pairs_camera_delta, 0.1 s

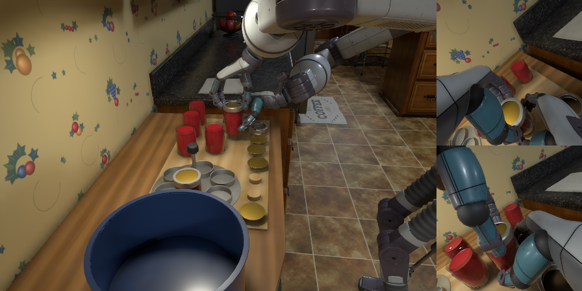R 59 -77 1103, -62 78 -10, -59 -37 72, 58, tips 21 19 153, 29 98 155, 5 98 155. L 49 -143 1066, 4 87 49, 93 14 -34, 59, tips 21 -16 153, 33 -95 154, 9 -96 155. Base. Camera 551, -4 -87 -50

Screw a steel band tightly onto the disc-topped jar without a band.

R: position x=+1 y=-2 z=-2 rotation rx=+0.2 ry=-0.2 rz=+0.1 grip=-15 thumb thumb_x=+3 thumb_y=+31 thumb_z=-6 index index_x=+1 index_y=-20 index_z=-3 middle middle_x=+0 middle_y=-12 middle_z=-2 | L: position x=+1 y=+0 z=+1 rotation rx=+2.1 ry=+19.1 rz=+11.2 grip=-15 thumb thumb_x=+1 thumb_y=-20 thumb_z=-2 index index_x=-1 index_y=+9 index_z=-1 middle middle_x=+0 middle_y=+10 middle_z=-2 | base forward=+0 left=+0 turn_left=+0.0
